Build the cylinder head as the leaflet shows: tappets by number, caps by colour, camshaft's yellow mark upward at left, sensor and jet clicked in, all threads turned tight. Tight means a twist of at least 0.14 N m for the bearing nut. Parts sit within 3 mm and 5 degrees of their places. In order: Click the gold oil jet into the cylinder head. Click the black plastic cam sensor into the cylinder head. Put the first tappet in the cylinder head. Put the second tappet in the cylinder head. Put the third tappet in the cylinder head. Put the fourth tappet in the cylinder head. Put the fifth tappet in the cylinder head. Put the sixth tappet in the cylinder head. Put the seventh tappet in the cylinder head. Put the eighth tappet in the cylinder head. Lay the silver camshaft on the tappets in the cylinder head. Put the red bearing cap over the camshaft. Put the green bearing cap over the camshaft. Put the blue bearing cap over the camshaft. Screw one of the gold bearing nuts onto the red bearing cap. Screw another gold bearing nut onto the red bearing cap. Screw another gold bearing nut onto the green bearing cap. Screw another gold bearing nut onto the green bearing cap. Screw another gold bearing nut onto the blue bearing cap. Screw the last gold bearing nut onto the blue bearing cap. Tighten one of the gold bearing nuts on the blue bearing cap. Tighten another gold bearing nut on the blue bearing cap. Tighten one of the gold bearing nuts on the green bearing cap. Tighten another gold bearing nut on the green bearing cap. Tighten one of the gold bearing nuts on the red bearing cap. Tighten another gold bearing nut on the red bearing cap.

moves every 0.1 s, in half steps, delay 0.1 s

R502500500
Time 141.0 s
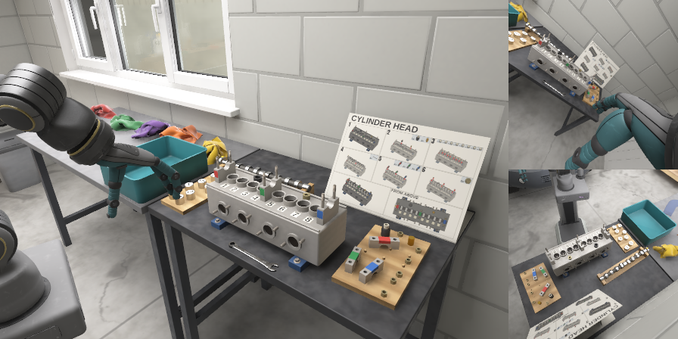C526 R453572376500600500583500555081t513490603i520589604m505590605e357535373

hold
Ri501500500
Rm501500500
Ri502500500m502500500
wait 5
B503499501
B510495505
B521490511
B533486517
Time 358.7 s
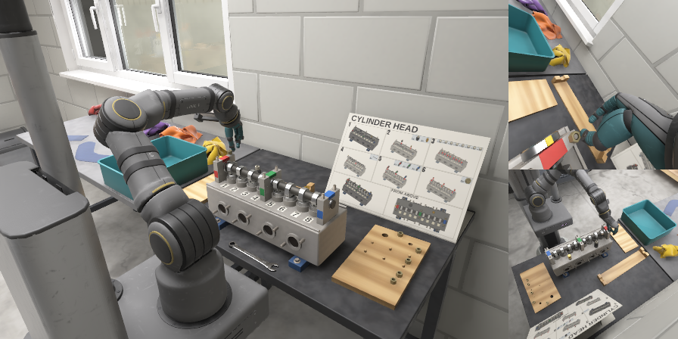C526 R479610517499600500535500593012t512523604i513558605m505536562e429556426

R484500495
R486500501t501499500
R488498505t500506499
R491498509t500507499
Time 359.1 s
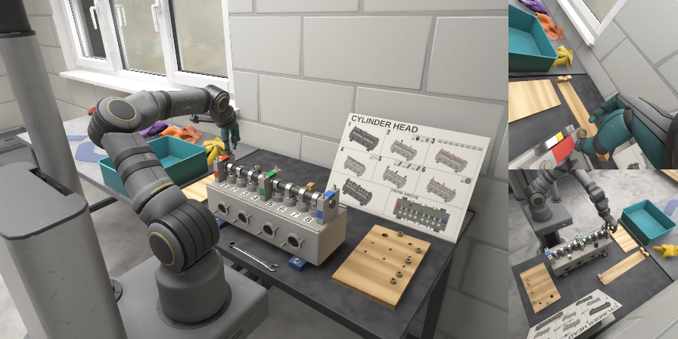C526 R476610517500600500535500594022t512513606i513558605m505536562e428556425

R495498510t500507499
R501500512t500506499
R507500514500498500500t500507499
R513500515t500508499
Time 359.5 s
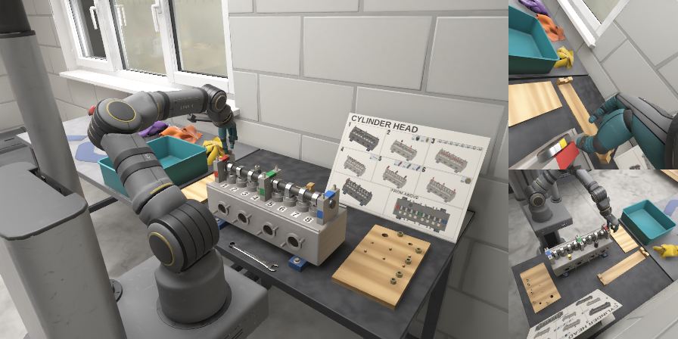C526 R474610518500600500535500594019t513516605i513558605m505536562e428557426

R517500513t499509499
R523500508t497510498
R524500500t495508498
R523500492t493505499
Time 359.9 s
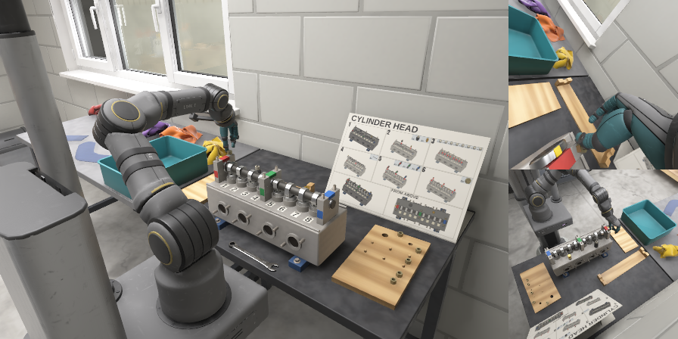C526 R476610521500600500534500594013t518522604i513558605m505536562e430558428

R519500487t493501500e500498498
R509500485t498497501
R503498484t501495501
R499498484t502495501
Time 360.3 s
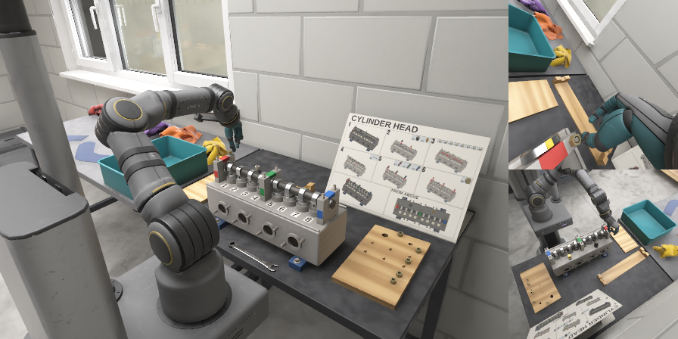C526 R479610519500600500534500594010t511525604i513558605m505536562e430557427

R493498486
R489500491
R486500495t502497501
R484500501t503496501
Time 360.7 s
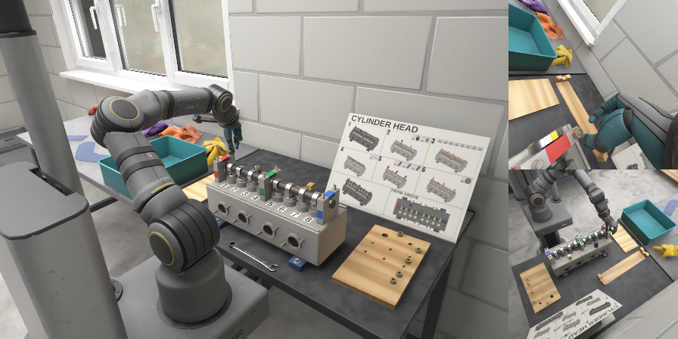C526 R478610517500600500534500594012t510523604i513558605m505536562e429556426

R484500505t505497500
R487500509
R491500513t506502500
R497500516t505504500
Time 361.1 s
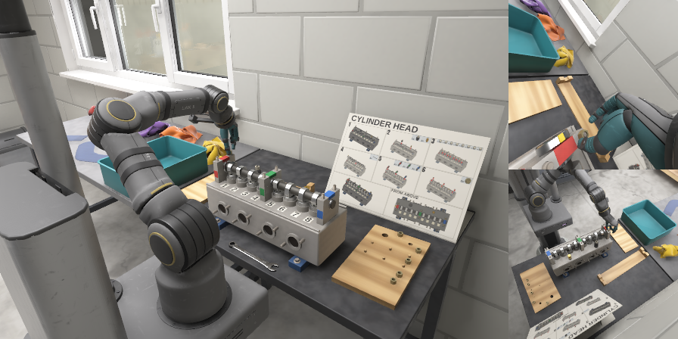C526 R475610517500600500534500594019t512516605i513558605m505536562e428557425

R505500516t503506499
R511500513500498500500t500506499
R517498509
R521498507t497504499
